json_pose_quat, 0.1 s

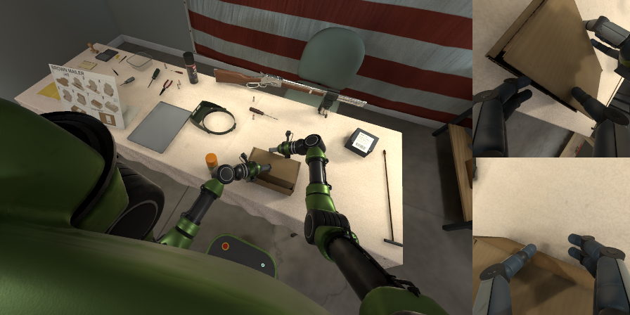R 649 33 806, 33 30 -89, 46 -88 -13, 49, tips 0 -32 145, 12 34 147, -12 34 147. L 467 69 852, 43 -33 -84, 53 -66 53, 62, tips 0 40 145, 12 -40 146, -12 -37 146. Base. Head 24 60. Camera 93 27 1627, 45 20 -87, 41 -91 0
{"right": {"position": [0.649, 0.033, 0.806], "rotation": [0.114, -0.949, -0.216, -0.201], "gripper": 0.049, "thumb": [0.000, -0.032, 0.145], "index": [0.012, 0.034, 0.147], "middle": [-0.012, 0.034, 0.147]}, "left": {"position": [0.467, 0.069, 0.852], "rotation": [0.239, 0.899, 0.335, 0.149], "gripper": 0.062, "thumb": [0.000, 0.040, 0.145], "index": [0.012, -0.040, 0.146], "middle": [-0.012, -0.037, 0.146]}, "base": [0.000, 0.000, 0.000], "head": [0.420, 1.048]}

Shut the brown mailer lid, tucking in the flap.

{"right": {"position": [0.649, 0.038, 0.811], "rotation": [0.111, -0.947, -0.217, -0.210], "gripper": 0.043, "thumb": [0.000, -0.029, 0.145], "index": [0.012, 0.029, 0.147], "middle": [-0.012, 0.029, 0.147]}, "left": {"position": [0.464, 0.072, 0.852], "rotation": [0.154, 0.918, 0.342, 0.127], "gripper": 0.046, "thumb": [0.000, 0.037, 0.145], "index": [0.012, -0.036, 0.146]}, "head": [0.417, 1.048]}
